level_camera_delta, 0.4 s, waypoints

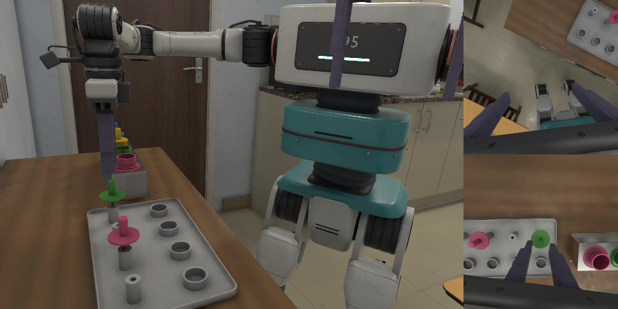R -231 233 611, 0 100 0, -27 0 96, 34. L 211 40 447, 0 100 0, -86 0 52, 128. Base. Camera 367, 2 32 95, 100 -5 0

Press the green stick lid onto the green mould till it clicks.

R501554500499501499500 L500500500 B500500500
